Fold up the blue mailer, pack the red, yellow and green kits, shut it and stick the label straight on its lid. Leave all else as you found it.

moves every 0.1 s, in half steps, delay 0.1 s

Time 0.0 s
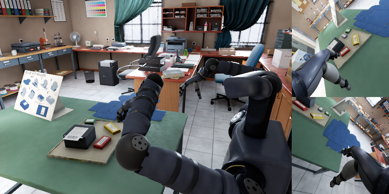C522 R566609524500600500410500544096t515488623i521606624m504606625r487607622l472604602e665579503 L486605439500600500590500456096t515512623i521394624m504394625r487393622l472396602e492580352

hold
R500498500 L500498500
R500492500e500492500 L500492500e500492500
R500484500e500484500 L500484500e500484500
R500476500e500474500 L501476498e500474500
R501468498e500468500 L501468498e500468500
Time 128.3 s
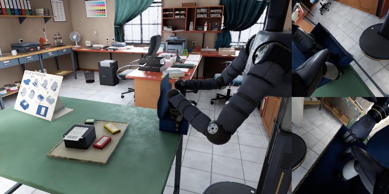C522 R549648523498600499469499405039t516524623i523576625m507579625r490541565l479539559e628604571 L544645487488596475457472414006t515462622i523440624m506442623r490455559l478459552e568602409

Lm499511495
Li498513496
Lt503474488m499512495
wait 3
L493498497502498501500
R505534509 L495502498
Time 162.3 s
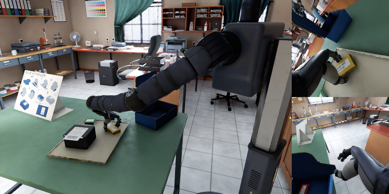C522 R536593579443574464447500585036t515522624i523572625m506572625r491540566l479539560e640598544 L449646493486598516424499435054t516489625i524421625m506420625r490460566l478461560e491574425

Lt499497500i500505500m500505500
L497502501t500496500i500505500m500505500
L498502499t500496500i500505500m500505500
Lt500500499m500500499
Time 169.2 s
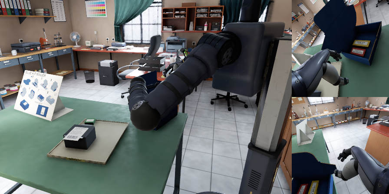C522 R536593579443574464447500585036t515522624i523572625m506572625r491540566l479539560e640598544 L485617486505600508535505407071t515496625i524410625m507411626r490460566l478461559e501567379

L394502507510442487500
L387504526512442488500
L385502531515442491500
L386502530517442492500
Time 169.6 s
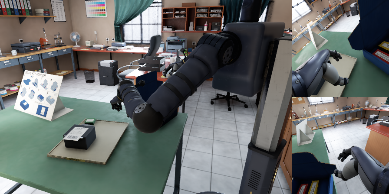C522 R536593579443574464447500585036t515522624i523572625m506572625r491540566l479539560e640598544 L463617488510597520571507430071t515496625i524410625m507411626r490460566l478461559e502575386

L388502529516442494500
L389502531517442497500e499540581
L390504534518442499500
L395506534517446501500
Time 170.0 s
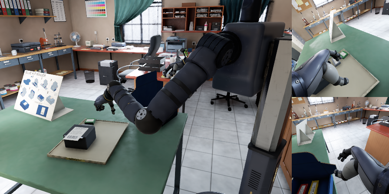C522 R536593579443574464447500585036t515522624i523572625m506572625r491540566l479539560e640598544 L438617494502594535594510467071t515496625i524410625m507411626r490460566l478461559e502584402

L403514535514452502500
L416526539510466502500
L435542543505482502500
L453546540
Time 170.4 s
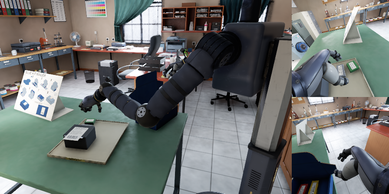C522 R536593579443574464447500585036t515522624i523572625m506572625r491540566l479539560e640598544 L418622501491590543599511498071t515496625i524410625m507411626r490460566l478461559e501586422

L468540532499498502500
L482524520
L495510511
hold
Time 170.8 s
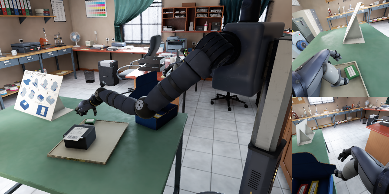C522 R536593579443574464447500585036t515522624i523572625m506572625r491540566l479539560e640598544 L412629507489590543599512500071t515496625i524410625m507411626r490460566l478461559e500584430

hold
hold
L501516512496500498500
L501534522492498499500
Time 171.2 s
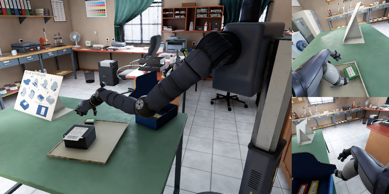C522 R536593579443574464447500585036t515522624i523572625m506572625r491540566l479539560e640598544 L412629507489590543599512500071t515496625i524410625m507411626r490460566l478461559e500584432

L499550530490496498500
L499558532490496498500t500497500i500505500m500504500
L498554528t500496500i500506500m500505500
L497542521t500496500i500506500m500505500
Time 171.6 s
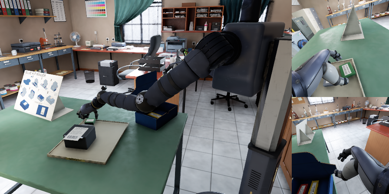C522 R536593579443574464447500585036t515522624i523572625m506572625r491540566l479539560e640598544 L412640513490593537599510501067t515495625i524413625m507413626r490460566l478461559e500580445

L498528510t500496500i500506500m500505500
L500514504t500496500i500505500m500505500
L499508502t500496500i500505500m500505500
L499504502t500496500i500499500m500506500
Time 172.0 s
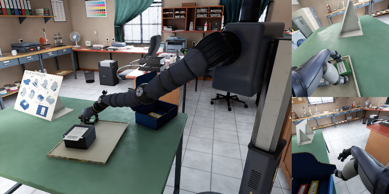C522 R536593579443574464447500585036t515522624i523572625m506572625r491540566l479539560e640598544 L412645515490593537599510501056t515490625i524420625m507419626r490460566l478461559e500577451

L499506502t500496500i500498500m500506500
Lt500499500i500501500m500501499
Lt500494500i500504500m500502499r500500499
L501502498t500490500i500506500m499504499r500500497l501500498
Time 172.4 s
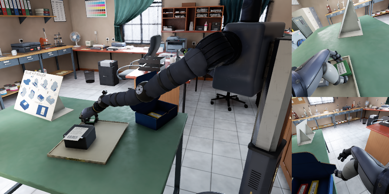C522 R536593579443574464447499585036t515522624i523572625m506572625r491540566l479539560e640598544 L411646516490593537599510501054t515490624i524420625m507422626r490460566l478461559e500576452

L501488498t501488499i500506500m499506499
L501468494r500500497l501500497
L504438482t501488498i499507499m500507498r500500497
L509418467r500500497l500500498e496528417
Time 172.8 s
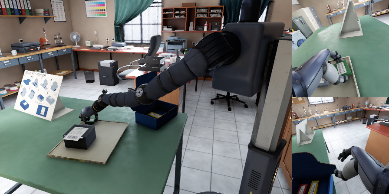C522 R536593579443574464447500585036t515522624i523572625m506572625r491540566l479539560e640598544 L412641515490593536599510501051t515488625i524422626m506422625r490460563l479460557e500580444

L520408456500502500500t500488499r500500497l500500498
L533410451500506500500t500487499i500506499m500506499r500500497l500499498
L558424449500510500500
L583444452501516498500r500499497l500499498
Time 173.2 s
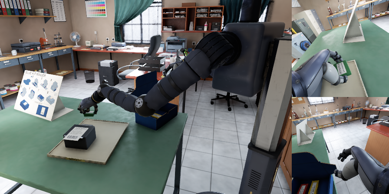C522 R536593579443574464447500585036t515522624i523572625m506572625r491540566l479539560e640598544 L417623506490593536599511499051t515488624i524423625m506423625r490460559l479460554e501585424

L606468456501518498500
L617486459501520498500e534516397
L623498461501520498500t501487499r499499499l500499498e536508400
L623500461501520498500
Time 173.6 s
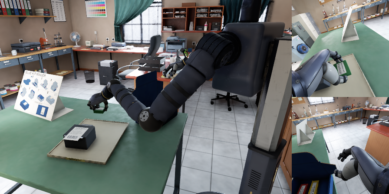C522 R536593579443574464447500584036t515522624i523572625m506572625r491540566l479539560e640598544 L440617496495593538598511486051t514488624i524423625m506423625r490459557l478459552e508589403

L623500461499522497500
L623500461499522497500r500498499
L623500461500520500500
L623500466500520500500
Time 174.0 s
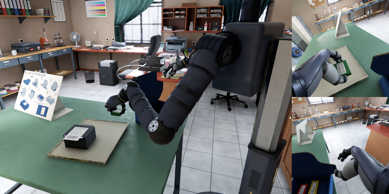C522 R536593579443574464447500585036t515522624i523572625m506572625r491540566l479539560e640598544 L466617488501593538595510472051t514488624i524423625m506423625r490457556l478458551e517588385

L614502490501520498500
L603502525499520497500e520510496
L590506563499520497500e508532541
L580506591501520498500e505546577
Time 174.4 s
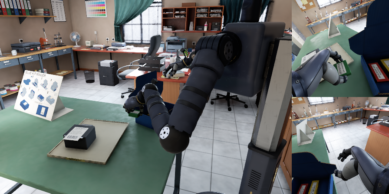C522 R536592579443574464447499585036t515522624i523572625m506572625r491540566l479539560e640598544 L489617488506593537590510459051t514488624i524423625m506423625r490457556l478458551e523591383

L576506604500520500500e508550594
L577504605500520500500e510544599
L578504603500520500500e512536600
L577504601501520498500
